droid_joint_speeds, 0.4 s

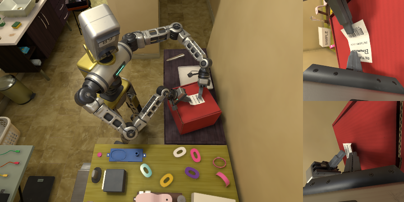R joints 47 5 -63 99 14 -72 123, 498 119 217, 66 43 -61, -44 -43 -79, 0. L joints 91 48 -105 79 128 -51 31, 553 173 220, 18 -62 -76, -21 74 -65, 0. Torso joints 470. Base. Camera 581 -461 1113, -28 45 -85, 89 45 -5

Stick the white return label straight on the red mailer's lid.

[0.00, 0.00, 0.00, 0.00, 0.00, 0.00, 0.00, 1.00, -0.06, 0.02, -0.03, 0.17, -0.10, 0.16, 0.10, 1.00, 0.000, 0.000, 0.000, 0.000]
